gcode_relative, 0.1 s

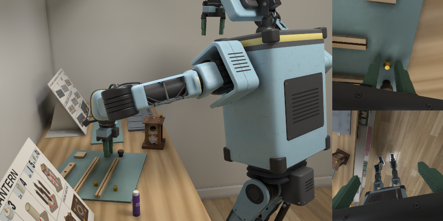R 417 -113 491, 0 0 -100, 0 -100 0, 110. L 390 484 24, 1 0 -100, 65 -76 0, 27. Base. Camera -634 963 578, 76 -57 -31, -60 -80 1

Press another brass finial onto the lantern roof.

T2 G91 G1 X0.2 Y-0.1 Z0.4
